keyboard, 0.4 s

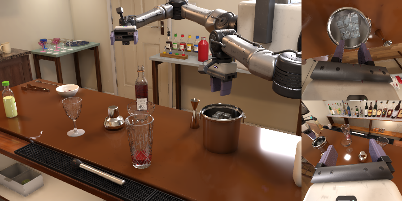R -126 288 1480, -4 17 -98, -100 0 4, 87. L 228 412 1153, -2 100 0, -52 -1 86, 39. Base. Camera 629, -1 36 93, 100 4 0

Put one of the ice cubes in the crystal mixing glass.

L> d4 f3 s2 q1 l1
